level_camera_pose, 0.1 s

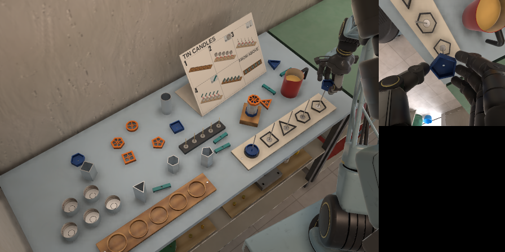R 582 1173 1055, 0 100 1, -2 -1 100, 51, tips 0 -37 176, 30 34 178, 0 37 178, -30 33 178. Base. Camera 1349, 0 81 58, 100 0 0
R646793514500600501498499600051t500500500i500500500m500500500r500500500 B500500500

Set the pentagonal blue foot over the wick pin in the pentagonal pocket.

R645796514500600501498499600036t500503499i500500499m500497499r500500499
